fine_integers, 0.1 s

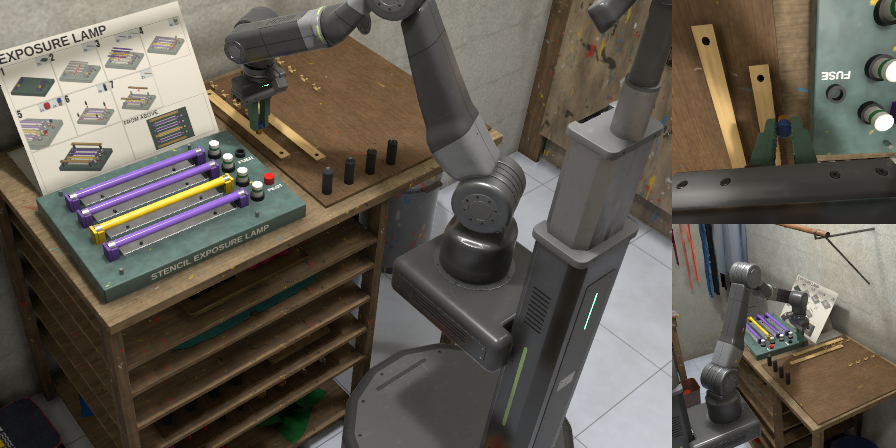R 560 184 84, 1 0 -100, -1 100 0, 15. Base. Camera -714 1057 1135, 57 -50 -65, -62 -78 5
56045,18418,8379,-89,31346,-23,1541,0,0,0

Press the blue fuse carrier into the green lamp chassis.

54448,22885,8992,-96,31370,54,50,-8,-2,1
